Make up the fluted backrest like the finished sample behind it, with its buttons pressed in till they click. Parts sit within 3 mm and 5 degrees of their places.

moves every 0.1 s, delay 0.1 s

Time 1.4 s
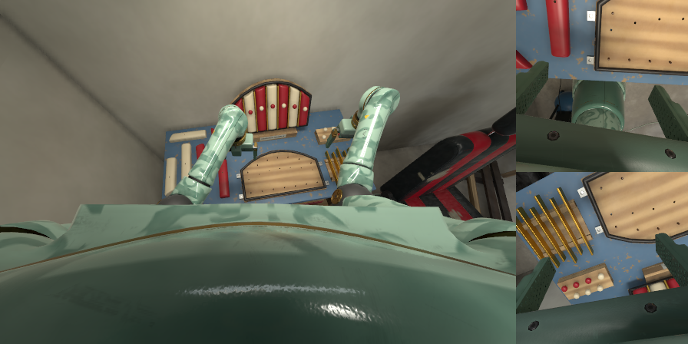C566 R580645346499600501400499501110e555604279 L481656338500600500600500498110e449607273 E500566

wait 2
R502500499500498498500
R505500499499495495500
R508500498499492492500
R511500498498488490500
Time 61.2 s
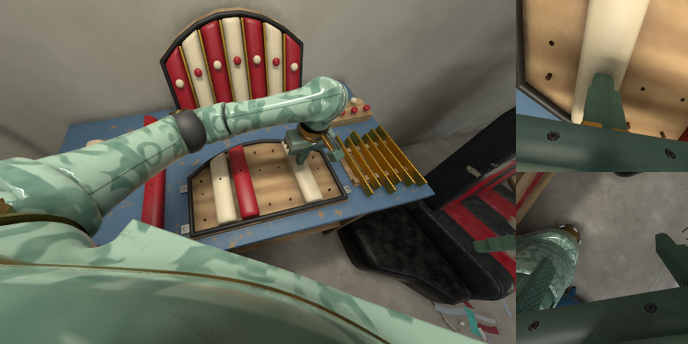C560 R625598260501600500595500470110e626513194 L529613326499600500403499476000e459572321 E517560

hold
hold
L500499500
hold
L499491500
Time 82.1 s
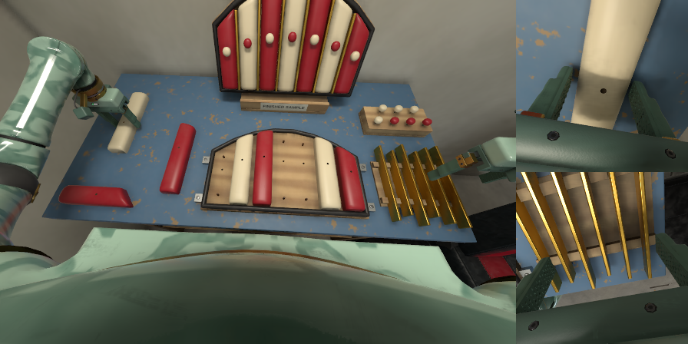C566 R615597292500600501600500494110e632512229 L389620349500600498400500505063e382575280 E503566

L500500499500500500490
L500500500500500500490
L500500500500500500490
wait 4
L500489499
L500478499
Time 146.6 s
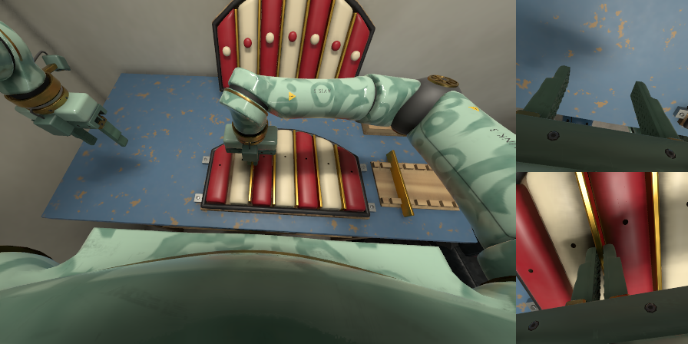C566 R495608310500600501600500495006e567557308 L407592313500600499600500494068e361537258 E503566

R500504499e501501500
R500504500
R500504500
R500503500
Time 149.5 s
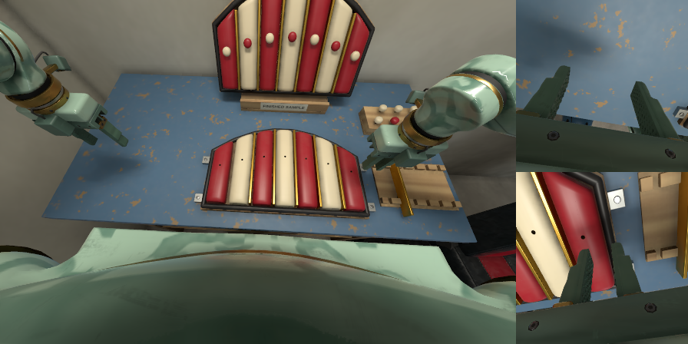C566 R572599301499600500600501495022e631542263 L407592313500600499600500494068e361537259 E503566

R559510493
R551517494
R533522496
R515521498
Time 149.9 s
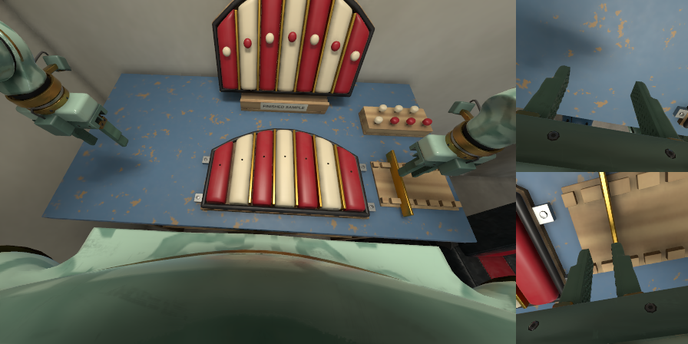C566 R593603299499600500600501495022e636538241 L407592313500600499600500494068e361537259 E503566

R504513500
R501505500
hold
hold
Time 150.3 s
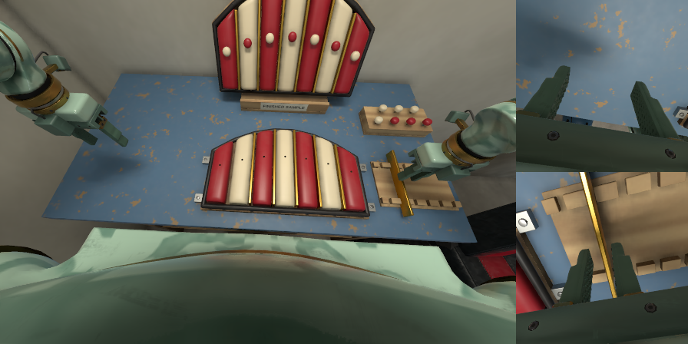C566 R598609298500600500600500495022e636538239 L407592313500600499600500494068e361537259 E503566

R499504499501501500500
R499509499
R500512499
R500511500
hold
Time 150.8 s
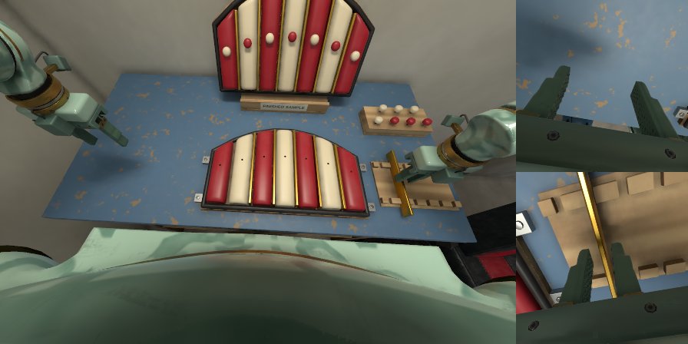C566 R597613298500600501600500494022e636539239 L407592313500600499600500494068e361537259 E503566

hold
R500500499
R500500499500500499496
hold
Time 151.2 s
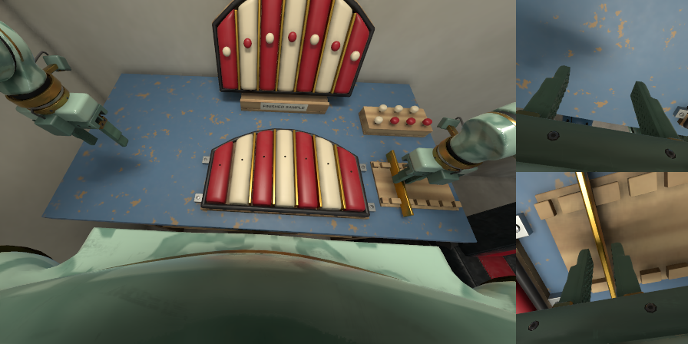C566 R597614298500600501600500494022e636539239 L407592313500600499600500494068e361537259 E503566

hold
hold
R500499500500500500482
hold
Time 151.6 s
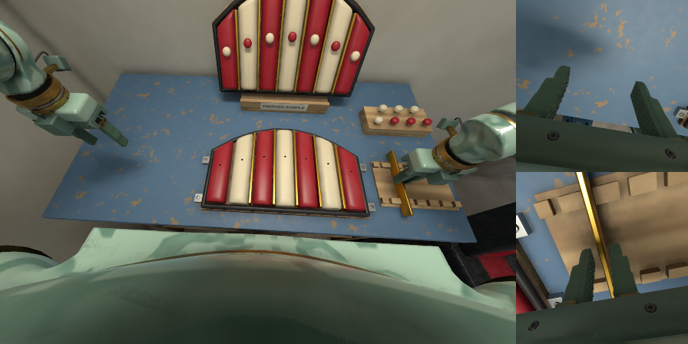C566 R597614298501600501600500494018e636539240 L407592313500600499600500494068e361537259 E503566

R500500500
hold
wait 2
R500489500
R499478500
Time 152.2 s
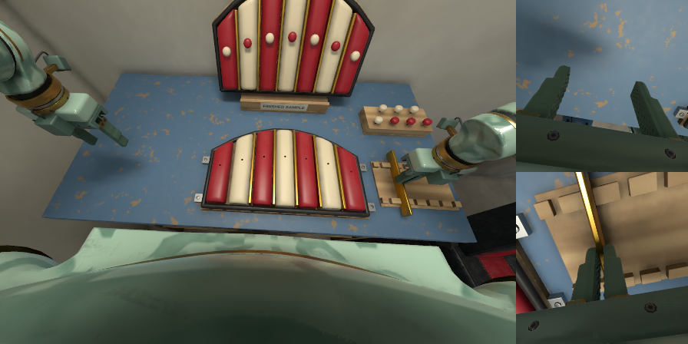C566 R597614298500600501600500494006e636539240 L407592313500600499600500494068e361537259 E503566

R496469500
R489465500
R471470502
R452479504
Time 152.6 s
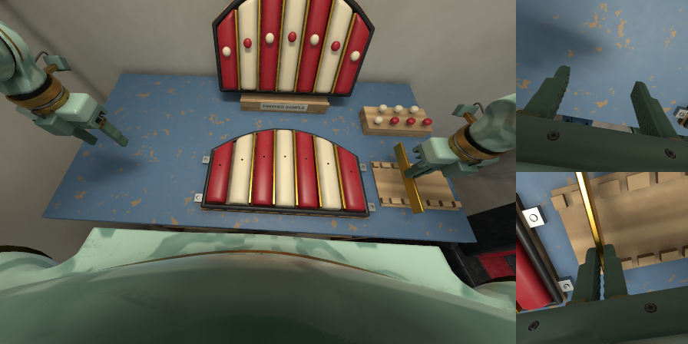C566 R595602298501600501600500494006e636537239 L407592313500600499600500494068e361537259 E503566

R441489505
R438496504500500501500e484508558
R437499504e478508561
R437500504
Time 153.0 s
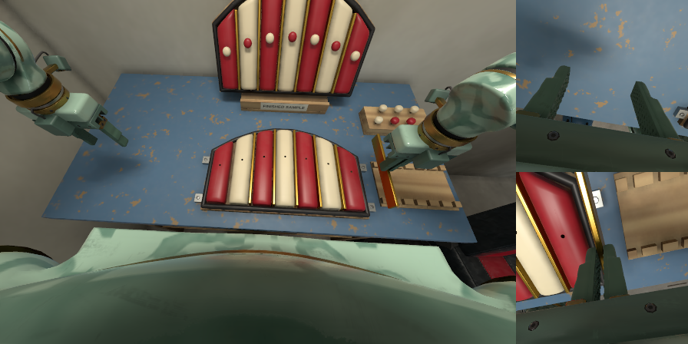C566 R573597300501600501600499494006e632541259 L407592313500600499600500494068e361537259 E503566

R437500504
R437500504
R437500504
R437500504
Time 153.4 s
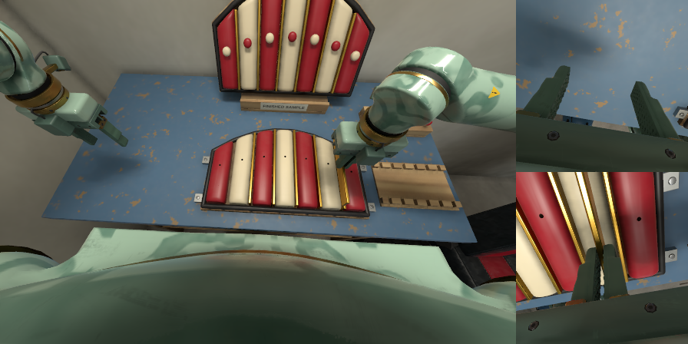C566 R546597302501600501600499494006e616546285 L407592313500600499600500494068e361537259 E503566

R437499505
R437499504
R437500504
R438500505
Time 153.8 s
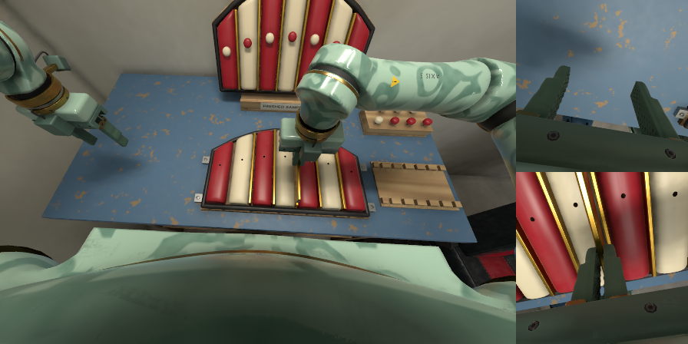C566 R520597304501600501600499494006e591548304 L407592313500600499600500494068e361537259 E503566

R438501505
R438502505
R442508504500499501500
R450515504
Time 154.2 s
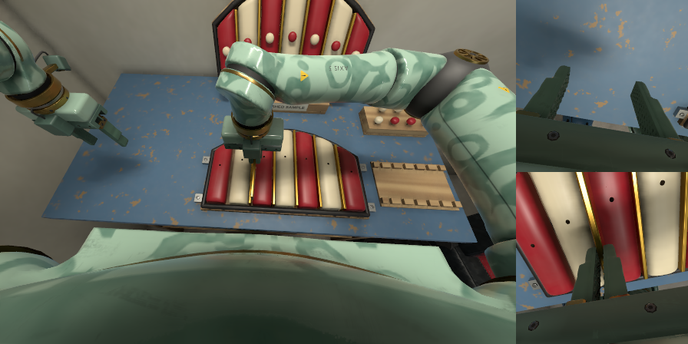C566 R493597305501600501600499494006e564549311 L407592313500600499600500494068e361537259 E503566

R469521503
R488521502
R499514502
R501505501
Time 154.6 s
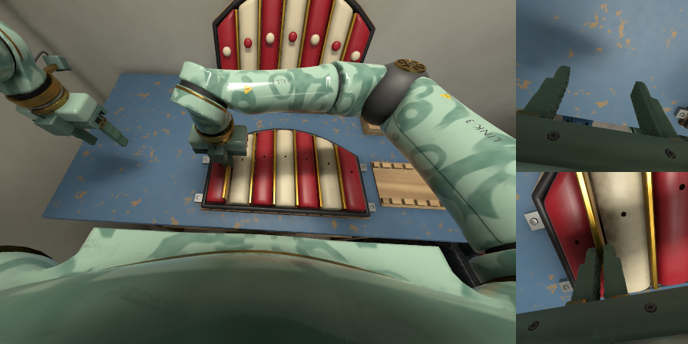C566 R479605306501600500600499494006e551553310 L407592313500600499600500494068e361537259 E503566

hold
R501500500
hold
R501502500e501506499
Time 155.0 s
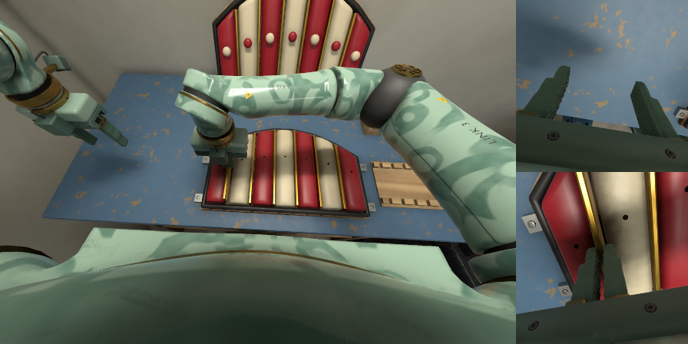C566 R479606307500600501600500494006e551554310 L407592313500600499600500494068e361537259 E503566

R500504499
R501506499
R501505500
R500504500
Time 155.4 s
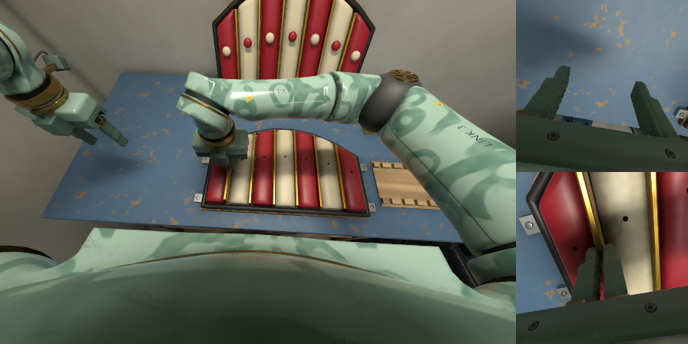C566 R479608307500600500600500495006e551556309 L407592313500600499600500494068e361537258 E503566

R500504500
R500505499
R500505499
R500504500
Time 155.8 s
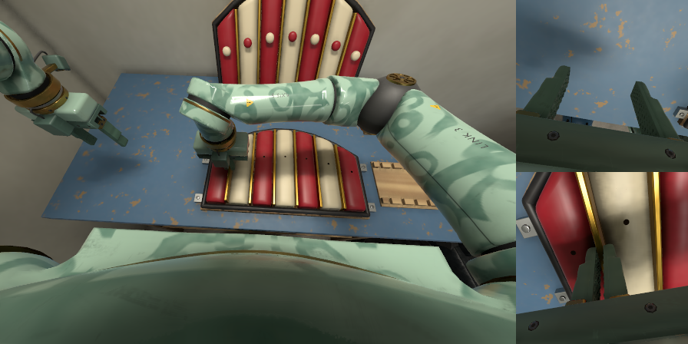C566 R479609307500600500600500494006e551557309 L407592313500600499600500494068e361537258 E503566

hold
R501500499500500501510
R501499499500501501506
R500500499500500500500
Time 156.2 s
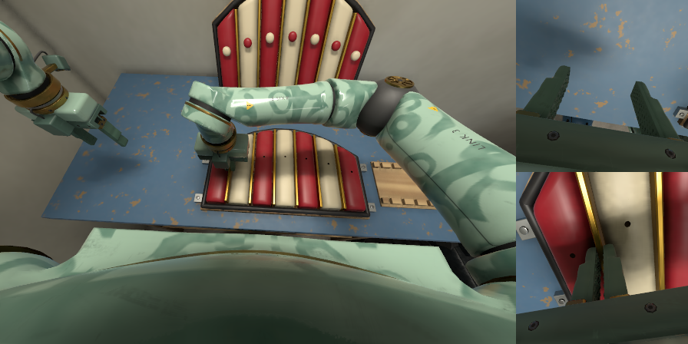C566 R479611307500600500600500494013e552558309 L407592313500600499600500494068e361537258 E503566

hold
hold
hold
R500489500 L490500500
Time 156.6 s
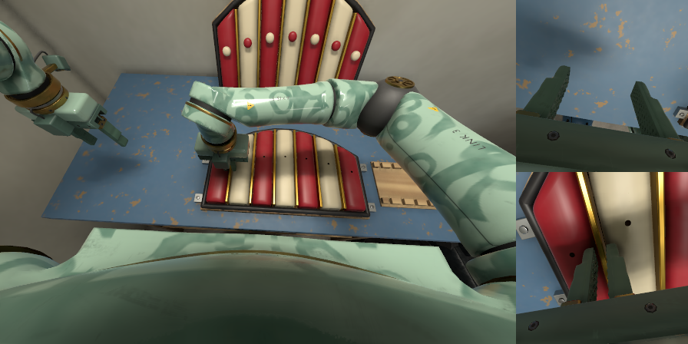C566 R479611307500600500600500494012e552558309 L407592313500600499600500494068e361537258 E503566

R503477501500499500524 L480500501
R518472506500493500500 L476499501
R537474513500486500500 L480499501
R551483518500480500500 L489499501
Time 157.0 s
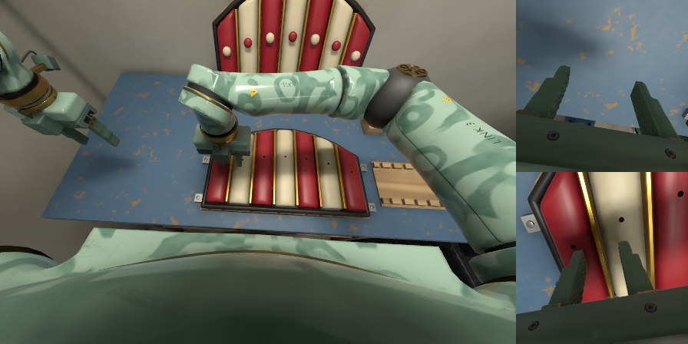C566 R482603308500600501600500498036e555553310 L401592314501600499600499494068e361536255 E503566

R558492521500477500500
R561498521500476499500 L499500500
R562499521500476499500
R561500521500476499500
